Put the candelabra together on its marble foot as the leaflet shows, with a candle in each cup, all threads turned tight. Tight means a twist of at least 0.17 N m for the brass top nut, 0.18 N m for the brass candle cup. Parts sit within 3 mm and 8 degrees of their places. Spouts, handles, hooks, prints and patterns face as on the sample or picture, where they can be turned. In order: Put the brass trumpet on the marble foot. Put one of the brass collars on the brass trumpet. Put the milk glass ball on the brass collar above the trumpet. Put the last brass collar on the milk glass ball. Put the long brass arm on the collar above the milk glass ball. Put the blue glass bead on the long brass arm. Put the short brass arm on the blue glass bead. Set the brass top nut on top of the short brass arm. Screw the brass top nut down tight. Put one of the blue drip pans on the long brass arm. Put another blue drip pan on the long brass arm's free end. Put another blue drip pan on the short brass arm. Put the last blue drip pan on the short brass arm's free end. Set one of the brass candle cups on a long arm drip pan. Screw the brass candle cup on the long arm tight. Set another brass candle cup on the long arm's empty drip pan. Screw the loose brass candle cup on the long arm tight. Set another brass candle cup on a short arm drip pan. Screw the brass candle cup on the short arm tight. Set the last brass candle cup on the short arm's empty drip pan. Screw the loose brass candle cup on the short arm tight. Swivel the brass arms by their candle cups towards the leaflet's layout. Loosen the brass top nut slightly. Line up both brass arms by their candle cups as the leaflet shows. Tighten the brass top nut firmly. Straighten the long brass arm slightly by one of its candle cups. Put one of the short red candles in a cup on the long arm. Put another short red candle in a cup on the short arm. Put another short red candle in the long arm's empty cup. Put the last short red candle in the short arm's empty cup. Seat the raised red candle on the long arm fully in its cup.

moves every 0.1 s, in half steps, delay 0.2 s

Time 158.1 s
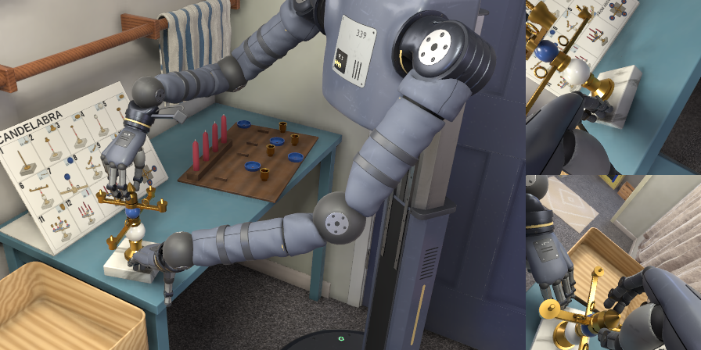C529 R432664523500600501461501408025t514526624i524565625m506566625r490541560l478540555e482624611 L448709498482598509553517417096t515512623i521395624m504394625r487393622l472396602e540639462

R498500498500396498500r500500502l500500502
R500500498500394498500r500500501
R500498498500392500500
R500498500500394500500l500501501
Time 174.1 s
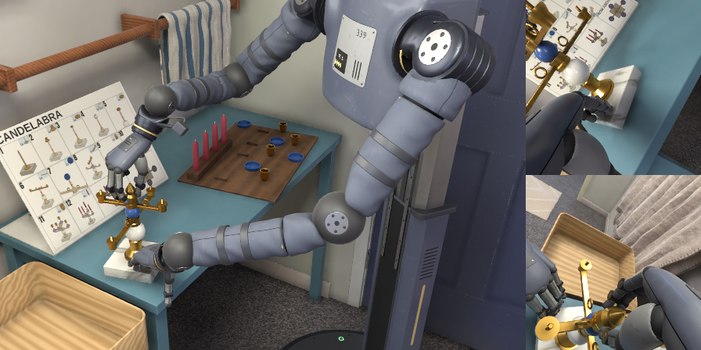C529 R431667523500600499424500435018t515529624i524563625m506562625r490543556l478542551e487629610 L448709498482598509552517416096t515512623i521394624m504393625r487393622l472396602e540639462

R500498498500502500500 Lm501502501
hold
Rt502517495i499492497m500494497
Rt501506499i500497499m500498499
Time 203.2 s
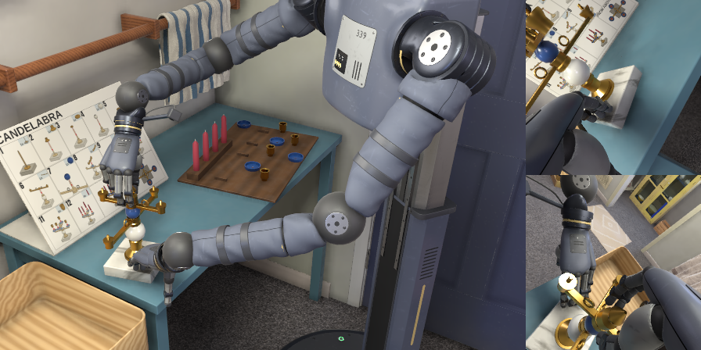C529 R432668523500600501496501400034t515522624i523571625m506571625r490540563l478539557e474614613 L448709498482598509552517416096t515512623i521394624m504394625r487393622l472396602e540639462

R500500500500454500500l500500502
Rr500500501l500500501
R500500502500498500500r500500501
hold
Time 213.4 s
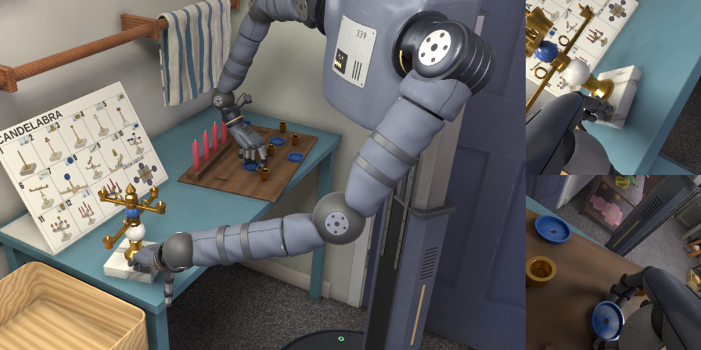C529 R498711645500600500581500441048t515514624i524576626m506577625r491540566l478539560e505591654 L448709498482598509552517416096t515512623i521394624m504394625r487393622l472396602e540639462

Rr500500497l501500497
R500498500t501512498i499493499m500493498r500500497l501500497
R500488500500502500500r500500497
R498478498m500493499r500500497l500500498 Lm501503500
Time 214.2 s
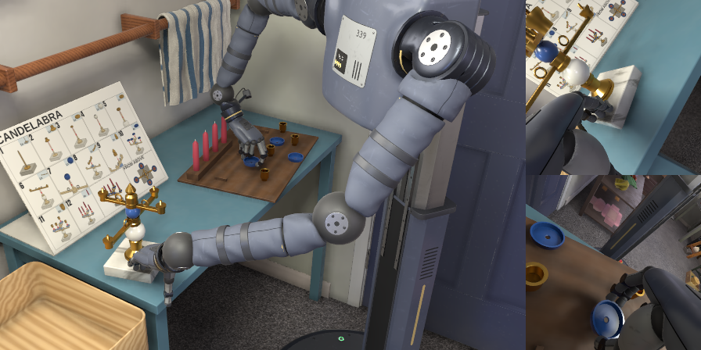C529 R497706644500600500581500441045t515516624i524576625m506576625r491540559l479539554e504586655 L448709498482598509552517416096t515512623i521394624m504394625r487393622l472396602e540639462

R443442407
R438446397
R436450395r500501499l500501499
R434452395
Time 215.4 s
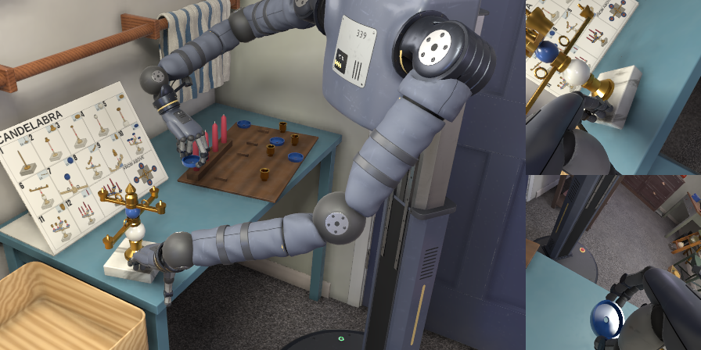C529 R457672578500600500581500442045t515516624i524576625m506576625r490543556l478542551e491601642 L448709498482598509552517416096t515512623i521394624m504394626r487393622l472396602e540639462

R441462403 Lm500503500
R450468420
R464478443
R479486464
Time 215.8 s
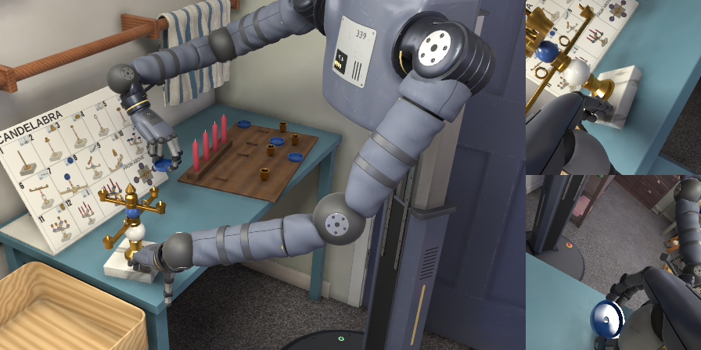C529 R443664556501600500581500441045t515516624i524576625m506576625r490543556l478542551e478610623 L448709498482598509552517416096t515512623i521394624m504394625r487393622l472396602e540639462

R491494485
hold
hold
hold
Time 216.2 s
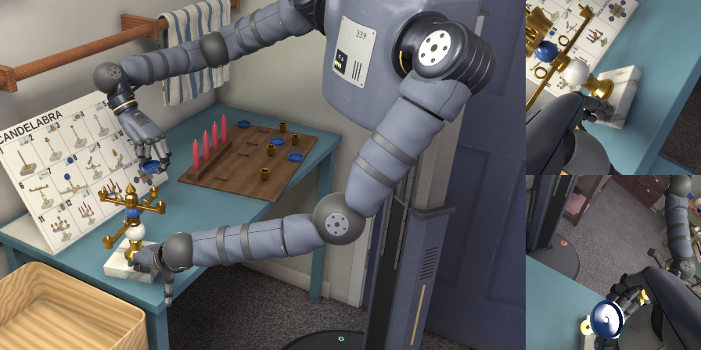C529 R439661549500600500581500441045t515516624i524576625m506576625r490543556l478542551e473611614 L448709498482598509552517416096t515512623i521394624m504393625r487393622l472396602e540639462

hold
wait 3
R498512502
R498526502
R500534500 Lm501504501
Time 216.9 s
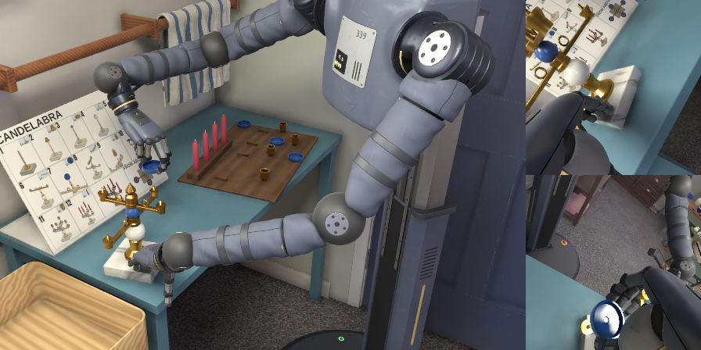C529 R439661549500600500581500441045t515516624i524576625m506576625r490543556l478542551e473611614 L448709498482598509552517416096t515512623i521394624m504394625r487393622l472396602e540639462

R500538498
R500536498
R500532500
R500526502
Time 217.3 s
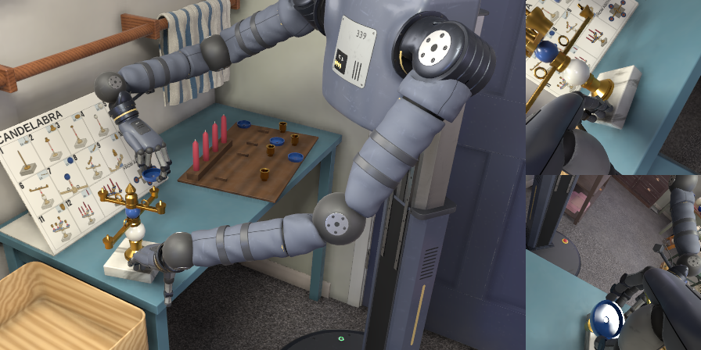C529 R439668549500600500581500441045t515516624i524576625m506576625r490543556l478542551e473613613 L448709498482598509552517416096t515512623i521394624m504394625r487393622l472396602e540639462

R500522500
R500518498
R500514500 Lm501504502
R500508500
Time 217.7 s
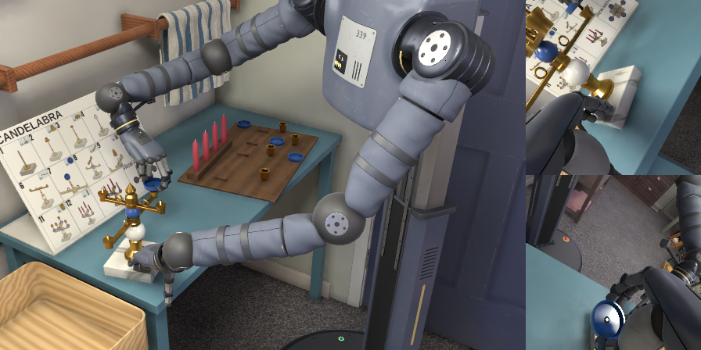C529 R439673549500600500581500441045t515517624i524576625m506576625r490543556l478542551e474615612 L448709498482598509552517416096t515512623i521394624m504394625r487393622l472396602e540639462

hold
hold
Rt500509499i500495500m500495499
R498500500t500503500i500498500m500498500 Lm501503500
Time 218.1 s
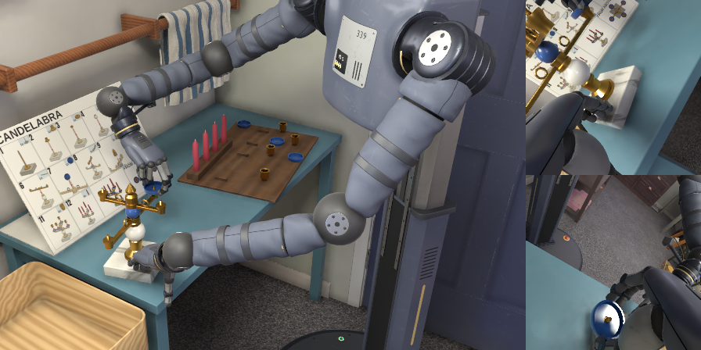C529 R440676549500600500581500441045t515517624i524576625m506576625r490543556l478542551e474616611 L448709498482598509552517416096t515512623i521394624m504394626r487393622l472396602e540639462

Rt500499500i500501500m500501500
Rt500498500i500502500m500502500
Rt500497500i500504500m500504500
R500500500t500496500i500505500m500504500
Rt500493500i500507500m500507500r500500503l500498504
Rt500495500r500499504l500499503
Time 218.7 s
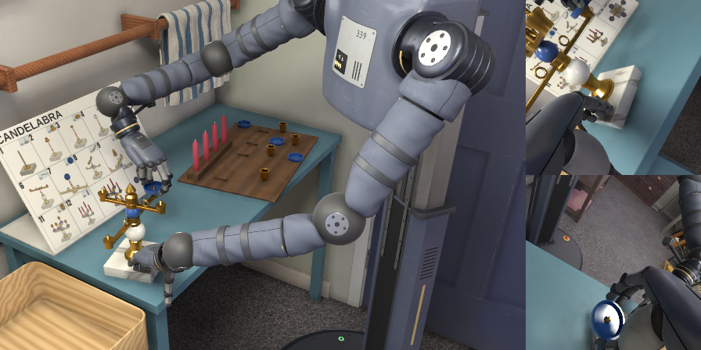C529 R439676549500600500581500441050t515514624i524578626m506579625r490543556l478542551e474616611 L448709498482598509552517416096t515512623i521394624m504393625r487393622l472396602e540639462

Rr500498507l501498506 Lm500504501
Rr500499504l501499503
Rr500501503l500500503
Rr500500502l500500502
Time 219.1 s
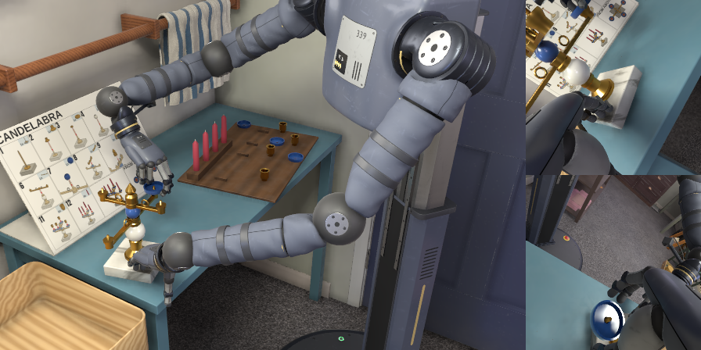C529 R439676549500600500581500441062t515508624i524585626m506585625r490541560l478540554e474616611 L448709498482598509552517416096t515512623i521394624m504394625r487393622l472396602e540639462

R498496500
R498486500
R502476502500498500500r500499502l500500501
R513472515500492500500
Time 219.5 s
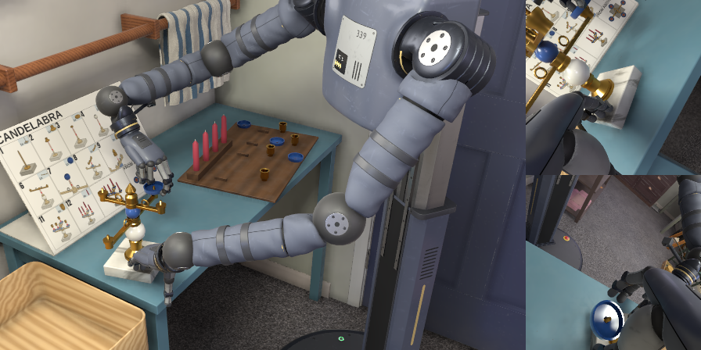C529 R439675549500600500581500441063t515508624i524585626m506586625r490541564l478540558e474616611 L448709498482598509552517416096t515512623i521394624m504394625r487393622l472396602e540639462

R526474530500482500500
R548486558500466500500
R564502579500454500500e523478560
R577518592500446498500e531474567
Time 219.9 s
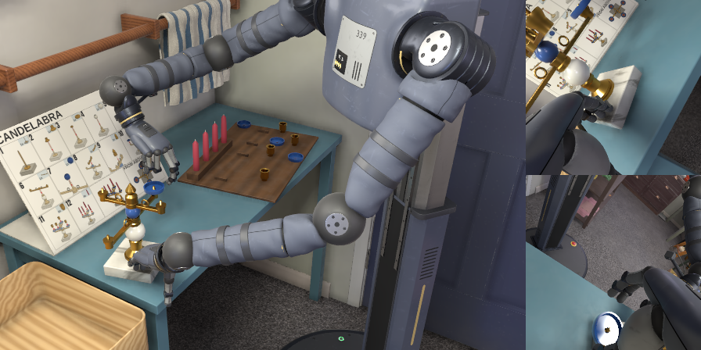C529 R443669554500600500587500450063t515508624i524585626m506586625r490540566l478540559e475613616 L448709498482598509552517416096t515512623i521394624m504394625r487393622l472396602e540639462

R581528599500442498500 Lm501504501
R583532599500442498500
R583536599502444498500
R581538599502444500500
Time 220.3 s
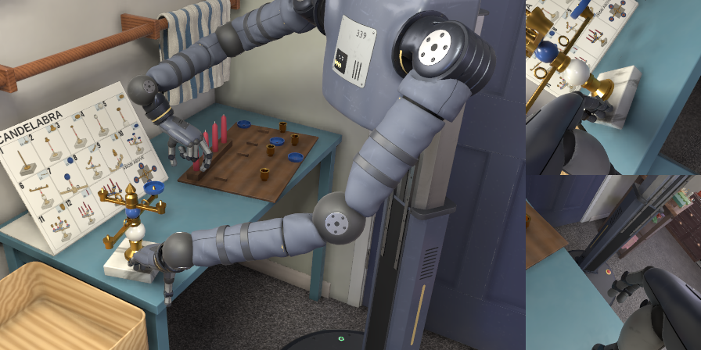C529 R461674575500600500599500490063t515508624i524585626m506586625r490540566l478540559e482608630 L448709498482598509552517416096t515512623i521394624m504394625r487393622l472396602e540639462

R581538597500444500500
R581536597500448498500
R581536599502452498500
R581536599502456500500
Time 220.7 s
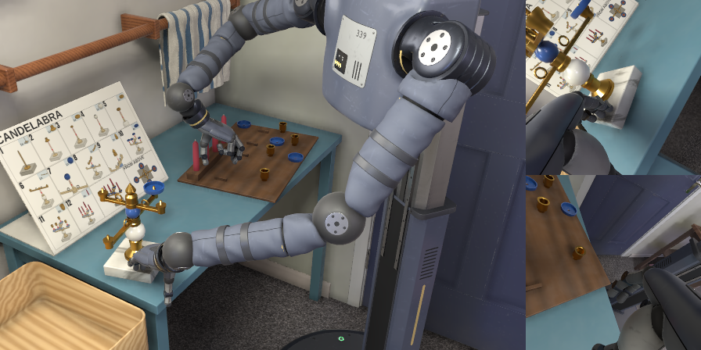C529 R479682597500600500595501532063t515508624i524585626m506586625r490540566l478540559e491600643 L448709498482598509552517416096t515512623i521394624m504394625r487393622l472396602e540639462

R581536597500460500500
R581534597500464498500
R581534599500466500500
R581532599500470500500
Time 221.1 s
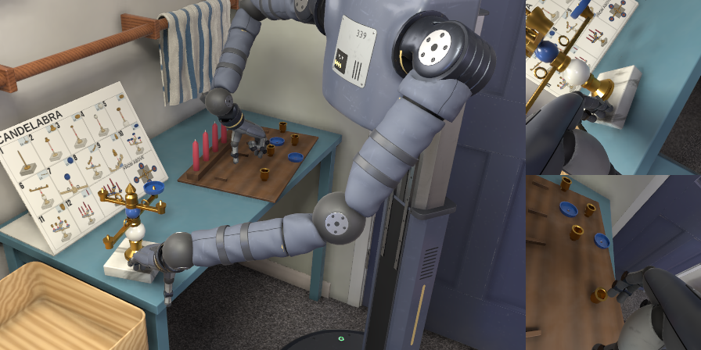C529 R497690619500600500579500561063t515508624i524585626m506586625r490540566l478540559e498589651 L448709498482598509552517416096t515512623i521394624m504394625r487393622l472396602e540639462

R581532597500476500500 Lm501503501
R581532597500482500500
R579528596502486500500
R571524588502490498500
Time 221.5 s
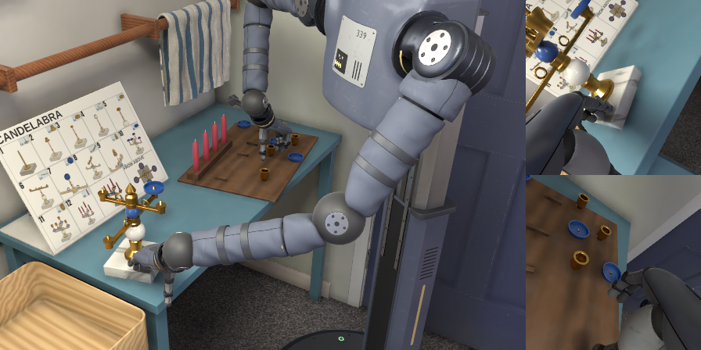C529 R515698640499600499564501577063t515508624i524585626m506586625r490540566l478540559e502581655 L448709498482598509552517416096t515512623i521394624m504394625r487393622l472396602e540639462

R560522573500494498500
R544516552
R528508532
R511504515502500500500
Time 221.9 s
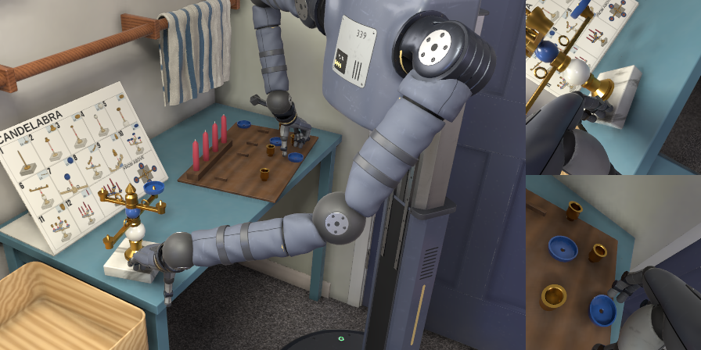C529 R530703658500600500559500581063t515508624i524585626m506586625r490540566l478540559e504580656 L448709498482598509552517416096t515512623i521394624m504394625r487393622l472396602e540639462

hold
hold
hold
hold
R500508498
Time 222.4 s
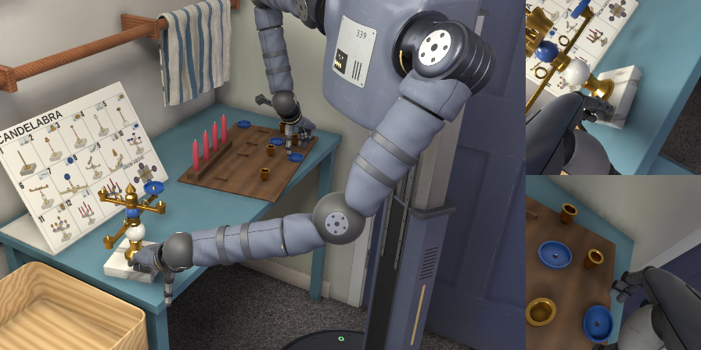C529 R532704662500600500559500581063t515508624i524585626m506586625r490540566l478540559e504581656 L448709498482598509552517416096t515512623i521394624m504394625r487393622l472396602e540639462

R500518498
R500526500498500500500 Lm500504500
R500530500
R498524500
